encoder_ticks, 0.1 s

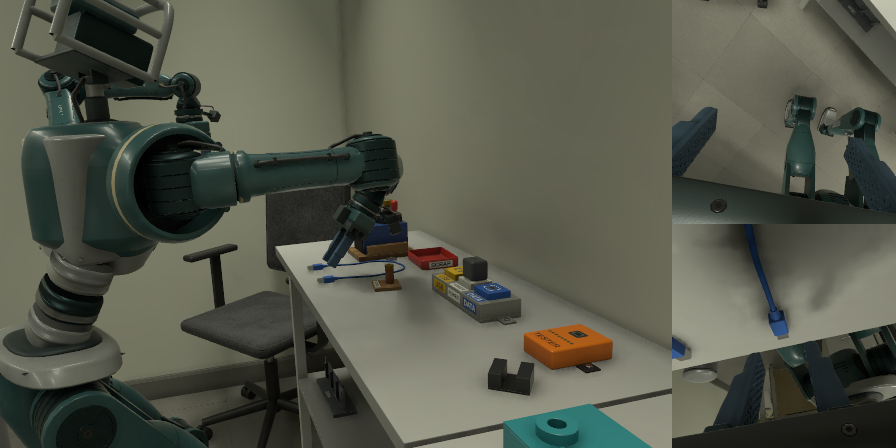R joints 92 29 -104 74 -50 91 -112, 445 -115 52, -54 28 -80, -47 -88 1, 35. L joints -16 127 36 118 -51 86 -136, 347 273 243, 0 0 -100, 0 -100 0, 110. Torso joints 299. Base. Camera -327 -1000 364, 65 73 -20, 74 -67 -6
3095,2378,862,2887,1484,3084,779,35,1871,3495,2458,3391,1464,3028,496,110,299,0,0,2048

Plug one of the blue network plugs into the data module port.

3083,2374,862,2881,1482,3079,774,35,1871,3495,2458,3392,1464,3028,497,110,299,0,0,2048
